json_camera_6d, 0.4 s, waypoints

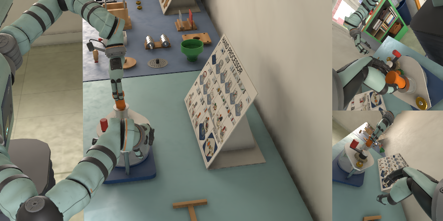R -59 103 1448, 14 67 73, 36 -72 60, 36, tips 12 15 105, 20 63 105, 5 64 106. L -148 -54 1666, 9 78 62, -14 -61 78, 32, tips 14 -16 104, 20 -61 106, 6 -60 105. Base. Camera 1082, -4 -84 -55
{"right": {"position": [-0.059, 0.103, 1.448], "rotation": [-0.923, -0.177, 0.341, 0.358, -0.719, 0.596], "gripper": 0.036, "thumb": [0.012, 0.015, 0.105], "index": [0.020, 0.063, 0.105], "middle": [0.005, 0.064, 0.106]}, "left": {"position": [-0.148, -0.054, 1.666], "rotation": [-0.986, 0.159, -0.050, -0.138, -0.609, 0.781], "gripper": 0.032, "thumb": [0.014, -0.016, 0.104], "index": [0.020, -0.061, 0.106], "middle": [0.006, -0.060, 0.105]}, "base": [0.000, 0.000, 0.000]}

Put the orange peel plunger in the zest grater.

{"right": {"position": [-0.059, 0.103, 1.448], "rotation": [-0.923, -0.177, 0.341, 0.358, -0.719, 0.595], "gripper": 0.036, "thumb": [0.012, 0.015, 0.105], "index": [0.020, 0.063, 0.105], "middle": [0.005, 0.064, 0.105]}, "left": {"position": [-0.143, -0.055, 1.672], "rotation": [-0.991, 0.097, -0.093, -0.132, -0.548, 0.826], "gripper": 0.017, "thumb": [0.015, -0.029, 0.101], "index": [0.019, -0.054, 0.104], "middle": [0.005, -0.054, 0.103]}, "base": [0.000, 0.000, 0.000]}
